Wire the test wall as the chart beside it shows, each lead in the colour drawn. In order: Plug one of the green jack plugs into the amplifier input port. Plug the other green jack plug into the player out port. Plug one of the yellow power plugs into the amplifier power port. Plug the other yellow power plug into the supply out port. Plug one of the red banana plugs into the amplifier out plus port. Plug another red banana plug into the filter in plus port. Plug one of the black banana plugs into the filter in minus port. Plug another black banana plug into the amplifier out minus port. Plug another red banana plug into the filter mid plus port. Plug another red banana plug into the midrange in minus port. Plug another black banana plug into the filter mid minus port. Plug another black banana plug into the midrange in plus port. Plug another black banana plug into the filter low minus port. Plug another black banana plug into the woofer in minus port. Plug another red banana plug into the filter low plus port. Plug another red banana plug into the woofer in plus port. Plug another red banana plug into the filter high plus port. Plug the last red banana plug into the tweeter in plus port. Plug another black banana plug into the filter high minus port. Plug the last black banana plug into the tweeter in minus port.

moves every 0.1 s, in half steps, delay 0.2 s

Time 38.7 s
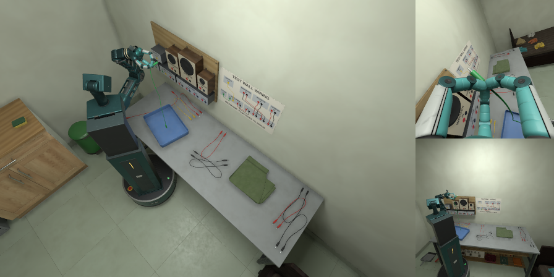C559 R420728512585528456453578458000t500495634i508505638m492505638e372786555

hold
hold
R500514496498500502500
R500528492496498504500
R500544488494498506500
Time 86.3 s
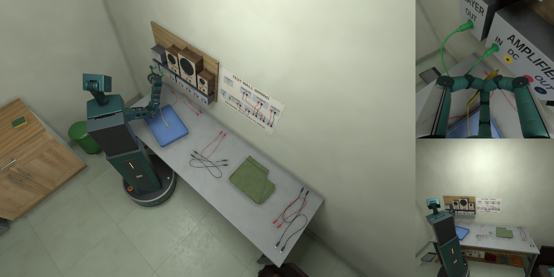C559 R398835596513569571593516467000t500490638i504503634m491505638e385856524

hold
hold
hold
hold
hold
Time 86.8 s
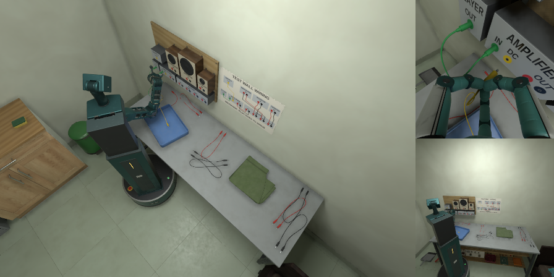C559 R398835596513569572593516467000t500490638i504503635m491505638e385856524

hold
R506500510
R512500518500502502500
R516498524
R518498524500502500500
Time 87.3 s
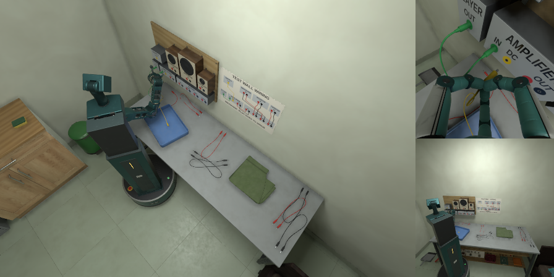C559 R399835597513569572593517467000t500490638i504503635m491505638e385855524

R516498520500502500500
R514500514
R510500512
R510500510
R508498510
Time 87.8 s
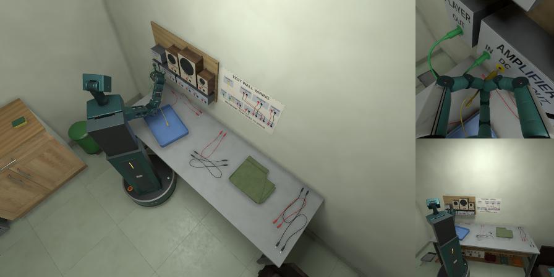C559 R403835602514569571592517466000t500490638i504503635m491505638e386852526

R510498510
Rt500517486i483490484m522487478
Rt500519484i482489481m524486475
Rt500520482i480488479m526485472
hold
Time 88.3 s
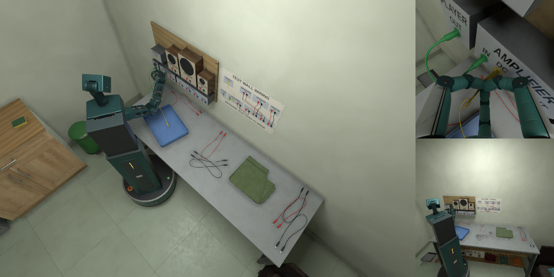C559 R404835603513569571592517466000t500490638i504503635m491505638e387851527

hold
R508500506
R512498508
R514498510
R516500512
R518502514
R518502516
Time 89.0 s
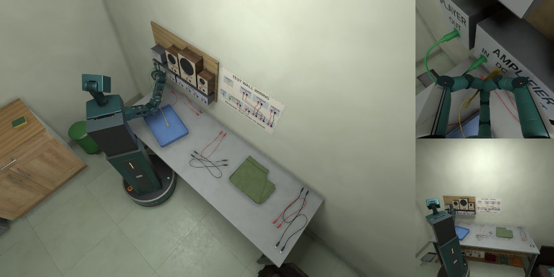C559 R405834604513569571592517466000t500490638i504502634m491505638e387850527

R518504516
hold
hold
R508502506
R502502502
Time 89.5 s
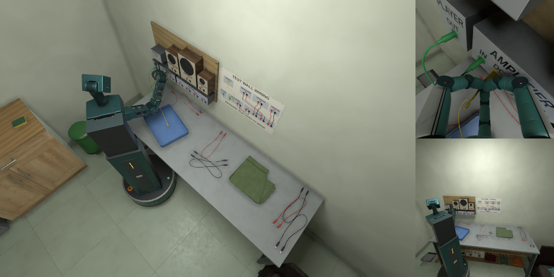C559 R406834604513569571592517466000t500490638i504502634m491505638e388850528

R500502500
R498502496
R496500498
R496500498
hold
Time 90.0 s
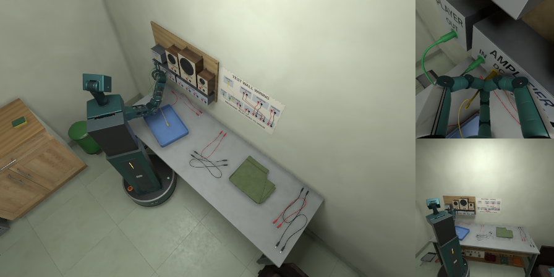C559 R406834604514569571592517465000t500490638i504502635m491505638e387851527

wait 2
R498498500t500517485i484491483m522487477
R498496498t500505493i496498494m509495489
R498492494t500494498i509505501m496502497
R496486484t500491499i512507502m492505498
R494472470t500490501m491505500
